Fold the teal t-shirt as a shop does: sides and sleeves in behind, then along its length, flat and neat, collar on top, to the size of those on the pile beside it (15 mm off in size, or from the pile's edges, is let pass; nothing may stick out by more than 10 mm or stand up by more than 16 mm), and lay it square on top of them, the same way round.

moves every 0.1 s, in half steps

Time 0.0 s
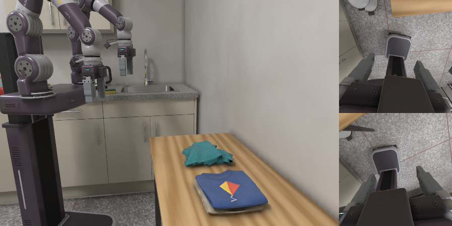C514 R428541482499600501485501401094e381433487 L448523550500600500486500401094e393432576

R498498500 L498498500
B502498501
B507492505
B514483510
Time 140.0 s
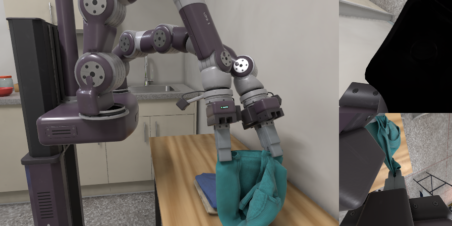C514 R531560382506594466502466406005e493447406 L564560386523585452465553577005e499487455

R492510535 L494510535
R492508537 L492506537
R493506539498500500500 L493506539
R493506539 L493506539
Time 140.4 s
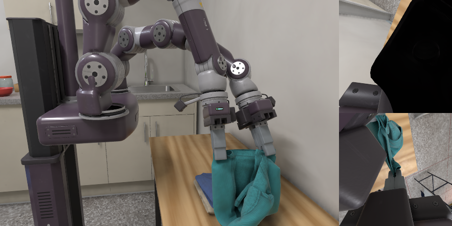C514 R530562389506594465502465406005e493448410 L563562394523585452465553577005e499483459

R492508537 L494508537
R492512535 L494510535
R492514533 L494514533
R492516533498500498500 L494516533
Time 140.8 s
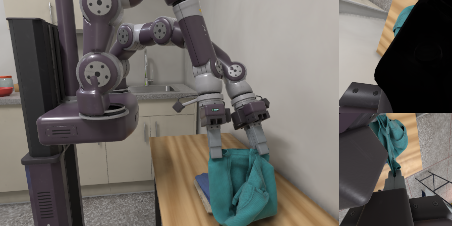C514 R529565396506593465502465406005e494450414 L562565401523585452465553577005e499481463

R494518533 L494518535
R494518533 L494518535
R492518533 L494518533
R492520533 L494518531502498500500
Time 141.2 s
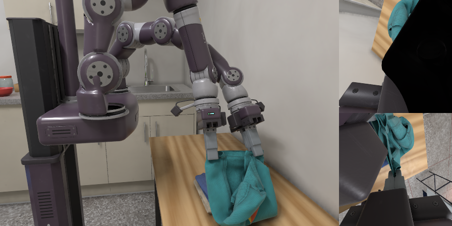C514 R528569403507593464502463407005e496453418 L561569408523585452465553577005e499481466

R494520531498500500500 L494520531
R494520531 L494520531
R494520531 L496520531500500502500
R494522531 L496520531
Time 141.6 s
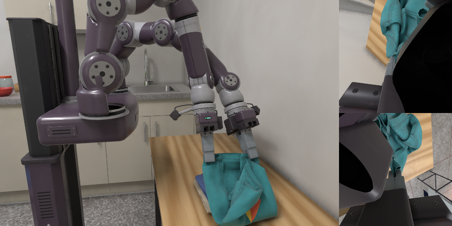C514 R528574410506593463501462407005e498457423 L560574414523585453464552577005e499482468

R493522529 L495522529502500500500
R493522529498500500500 L494522531
R493522529 L493522529
R493524527 L495522529
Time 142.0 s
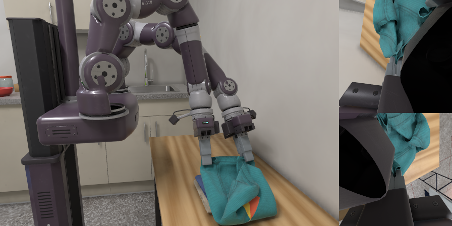C514 R527579415506592462502461408005e500461428 L559579420523586454464552578005e499484471

R493524527498500498500 L495524529502500502500
R493522527 L495522529
R493520527 L495520525
R495518525 L495518523
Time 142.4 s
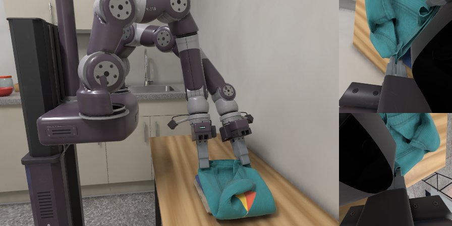C514 R526584421507592460501460408005e501466434 L558584425522586455464550578005e500487474

R494514519498500500500 L496514519502500500500
R495508513 L497508512
L499502506
hold
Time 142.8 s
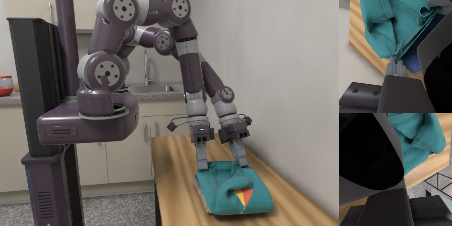C514 R525586424507591460501460409005e502468436 L558586428521587455464549579005e499489475

R498498500 L498498500
hold
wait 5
R498498500
Re504500500 Le491514505
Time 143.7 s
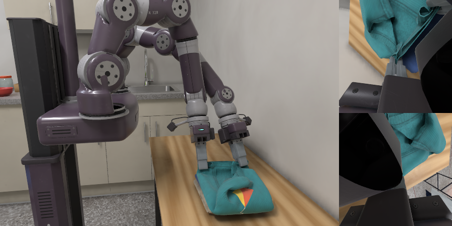C514 R526586424507591460501460408005e502468436 L558586428521587456464549579005e499489475

hold
R498500500498500498500 L498500502
R498502504 L497500504
R497506508 L497506508
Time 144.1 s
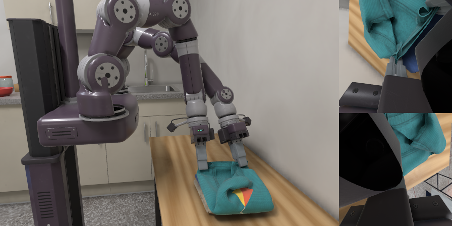C514 R526587424507591459501459409005e502469437 L558587428522587455464549579005e498491476

R498510514496500500500 L498508514502500500500
R496512517 L496512519504500502500
R496512519496500498500 L496512519504500502500
R496510519496500498500 L496512519
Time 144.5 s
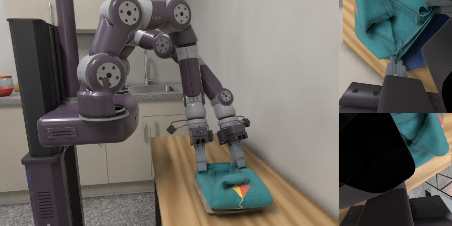C514 R525590427507590457501456410005e503472440 L557590432521588458463547580005e498491477

R496510521496498498500 L496510517502500502500
R500508520498498498500 L495506513
R500506518 L497502506502502500500
R497494494500500500500 L499494494500500498500
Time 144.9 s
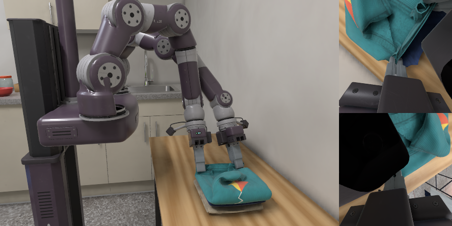C514 R525591430508589455501455411005e503475443 L557592436519589458462546580005e499492479

hold
R499492490500500500500 L501492490498500498500
L501492490
hold
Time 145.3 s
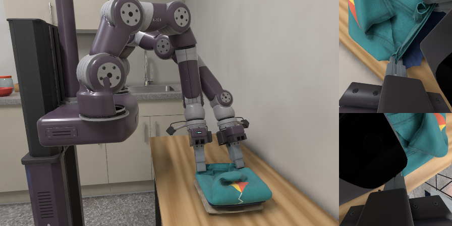C514 R525591428508589456501455411005e502474442 L557591434520588458462547580005e499492478

R496500500
hold
hold
hold
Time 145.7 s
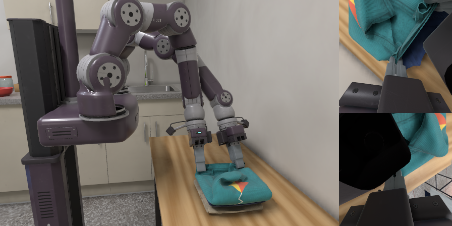C514 R525591429508589455501455411005e502474443 L557591434520588458462547580005e499492478

R498498498504500502517
R498498500506500501500
R498498500506500501500
R498498502508500501500
